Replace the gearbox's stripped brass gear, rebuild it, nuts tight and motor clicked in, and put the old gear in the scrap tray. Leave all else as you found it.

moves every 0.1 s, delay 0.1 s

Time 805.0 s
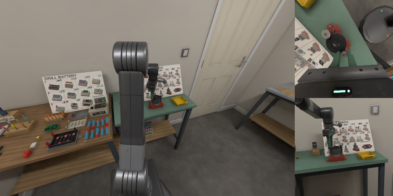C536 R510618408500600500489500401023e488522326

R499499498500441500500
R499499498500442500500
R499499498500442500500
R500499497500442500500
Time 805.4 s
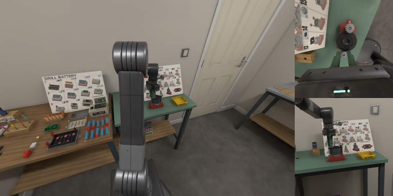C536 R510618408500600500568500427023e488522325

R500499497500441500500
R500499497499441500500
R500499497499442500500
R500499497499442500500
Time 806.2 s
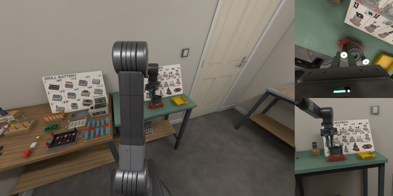C536 R510618408500600501562499578023e488522325

R501499498499441499500
R501499498500442499500
R501499498500442500500
R501499498500442500500
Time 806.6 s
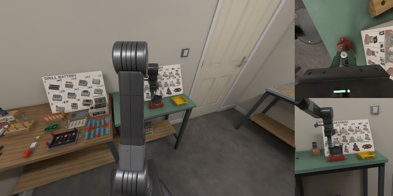C536 R510618408500600500481500598023e488522325

R501499498500442499500
R501499499500442499500
R501499499500445499510
R501499499500465500508
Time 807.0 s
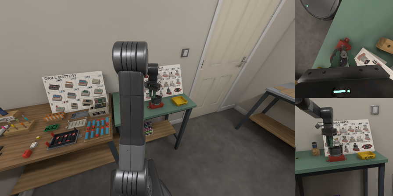C536 R510618407500600500414500551023e489522325

R501499499500487500500
hold
hold
hold
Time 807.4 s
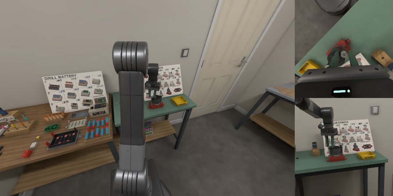C536 R510618408500600500405500531031e488522326

R500499499500504500500
R499499499500524500500
R499499499500545500500
R500499499500555500500
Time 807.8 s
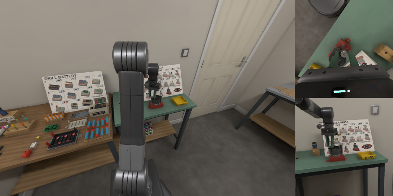C536 R510618408500600500415500553031e488522326

R500499499500557500500
R500499499500557500500
R499500499500557500500
R499500499500558500500
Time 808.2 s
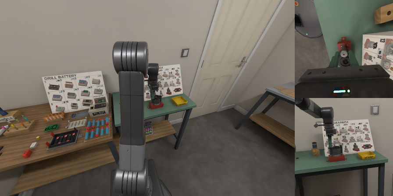C536 R510618408500600500482500598031e489522326

R500499498500558500500
R500499498500557500500
R500499499500557500500
R499499499500557500500
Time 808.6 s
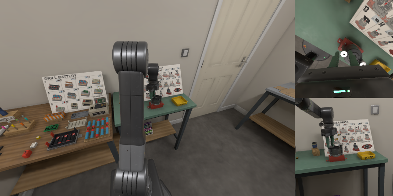C536 R510618407500600500562500578031e488522325

R499499499500557500500
R500499499500558500500
R500500499500558500500
R500500499500557500500
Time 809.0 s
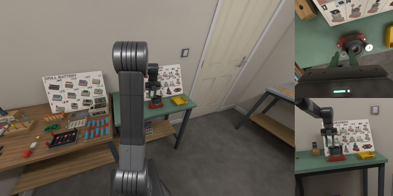C536 R510618408500600500600500505031e488522326

R499499499500557500500
R500499499500557500500
R500499499500557500500
R500499499500558500500
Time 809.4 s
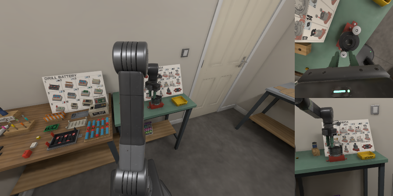C536 R510618408500600500571500429031e488522326

R499499499500558500500
R499499499501557500500
R500499499501557500500
R500499499500557500500
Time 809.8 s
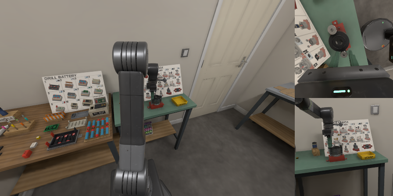C536 R510618408500600500494500400031e488522326

R500500499500557500500
R499500499500558500500
R499499499501554500470
R500499499501534500500
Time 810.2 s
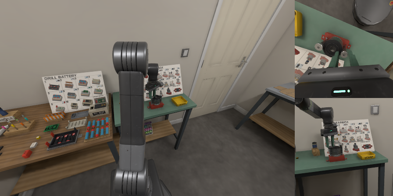C536 R510618408500600500421500439031e488522326

hold
R500499499500502500500
hold
hold
R500499499500476500500
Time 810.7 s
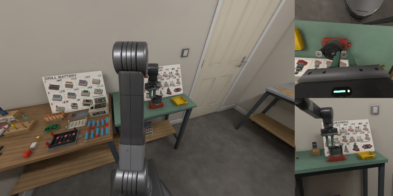C536 R510618408500600500410500456023e488522326

R500499499500453500500
R500499499500443500500
R500499499500443500500
R500499499500443500500
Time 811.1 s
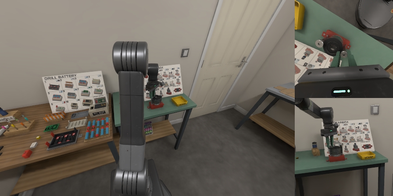C536 R510618408500600500446500416023e488522326

R500499499500443500500
R500499499500442500500
R500499499500442500500
R500499499500443500500
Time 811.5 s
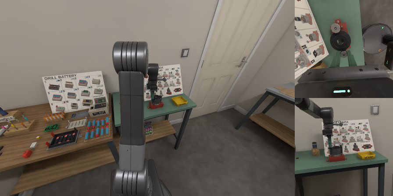C536 R510618408500600500528500404023e488522326

R500499499500443499500
R500499499500442499500
R500499499500442500500
R500499499500443500500
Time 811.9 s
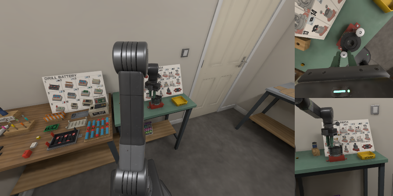C536 R510618408500600500590500457023e488522326

R500499499500443500500
R500499499500443500500
R500499499500443500500
R500499499500442500500
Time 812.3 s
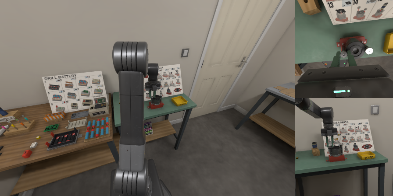C536 R510618408500600500592500539023e488522326

R500499499500442500500
R500499499500443500500
R500499499500443500500
R500499499500442500500
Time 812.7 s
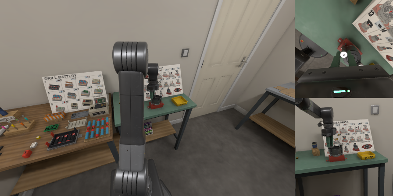C536 R510618408500600500532500595023e488522326

R500499499500442500500
R500499499500443500500
R500499499500443500500
R500499499500442500500
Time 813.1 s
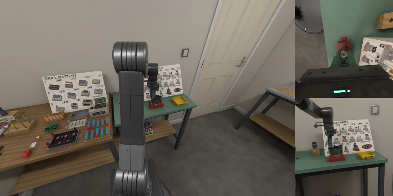C536 R510618408500600500450500587023e488522326

R500499499500446500510
R500499499500466500508
hold
hold
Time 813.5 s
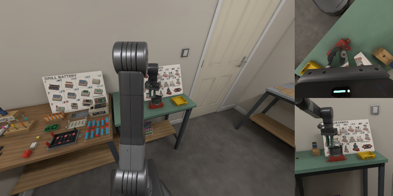C536 R510618408500600500406500533023e488522326

R500499499500500500500
hold
R500499498500504500500
R500499498500524500500
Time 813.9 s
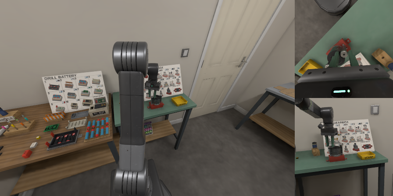C536 R510618408500600500405500532031e488522326

R500499499501545500500
R499500499501555500500
R499500499500558500500
R499499499500558500500
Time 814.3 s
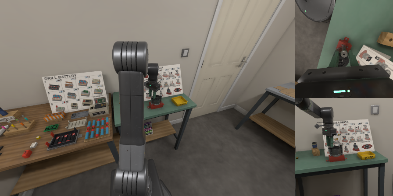C536 R510618408500600500435500576031e488522326

R500499499500558500500
R500499499500558500500
R500499499500558500500
R500499499500557500500
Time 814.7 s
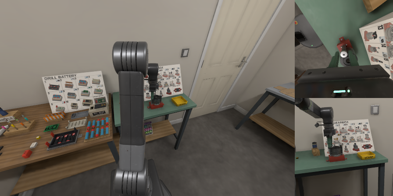C536 R510618408500600500515500599031e488522326

R500499498500557500500
R499500499500558500500
R499500499500558500500
R500499499500558500500
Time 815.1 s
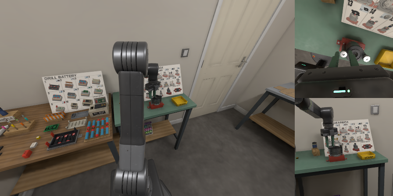C536 R510618408500600500584500554031e488522326

R500499499500558500500
R500499499501558500500
R499499499501558500500
R499499498500558500500
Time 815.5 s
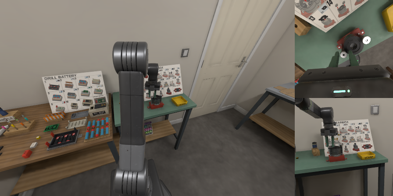C536 R510618408500600500596500472031e488522326

R500500499500557500500
R500500499500557500500
R500499499500558500500
R500499499500558500500
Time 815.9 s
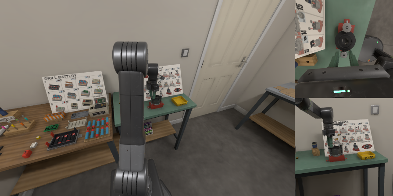C536 R510618408500600500542500409031e488522326

R500499499501558500500
R499499498501558500500
R499499498500554500470
R500499499500534500500
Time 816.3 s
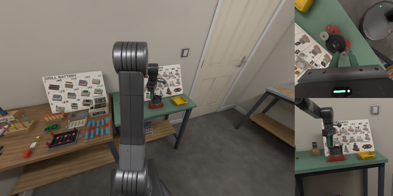C536 R510618408500600500459500409031e488522326

R500499499500513500500
R500499499
hold
hold
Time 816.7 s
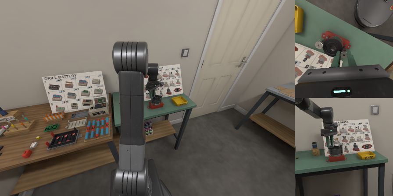C536 R510618408500600500433500426021e488522326

R500499499500476500500
R500499499500452500500
R500499499500443500500
R500499499500443500500
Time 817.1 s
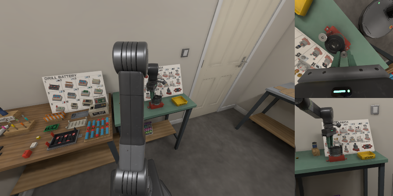C536 R510618408500600500472500404021e488522326

R500499499500442500500
R500499499500442500500
R500499499500442500500
R500499498500442500500
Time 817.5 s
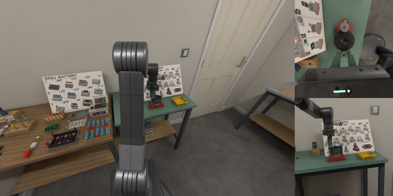C536 R510618408500600500554500416021e488522326

R500499498500442500500
R500499498500442500500
R500499498500442500500
R500499498500442500500
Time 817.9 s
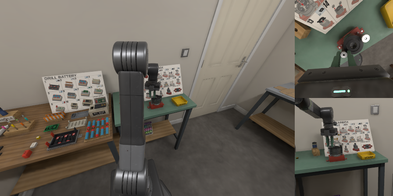C536 R510618408500600500599500485021e488522325

R500499498500442500500
R500499498500442500500
R500499498500443500500
R500499499500443500500
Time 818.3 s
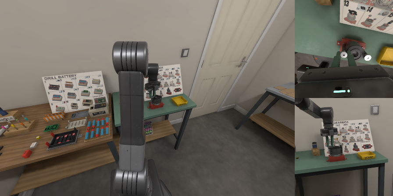C536 R510618408500600500576500565021e488522325

R501499499500442499500
R501499499500442499500
R501499499500442500500
R501499499500442500500
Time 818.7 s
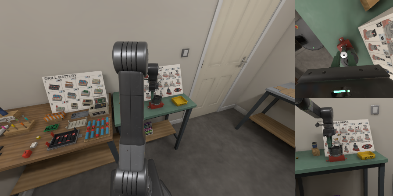C536 R510618408500600500502500600021e489522326

R501499499500442499500
R501499499500442499500
R501499499500442500500
R501499499500446500510
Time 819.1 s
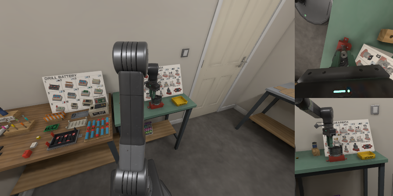C536 R510618408500600500426500567021e489522326

R500499499501466500509
R500499499501487500500
hold
R500500499500504500500
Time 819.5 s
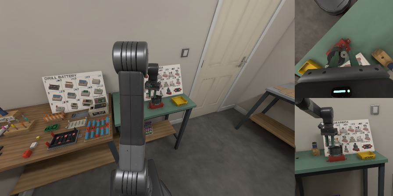C536 R510618408500600500405500531031e488522326

R500500499500524500500
R500499499500545500500
R500499499500555500500
R499499499500557500500
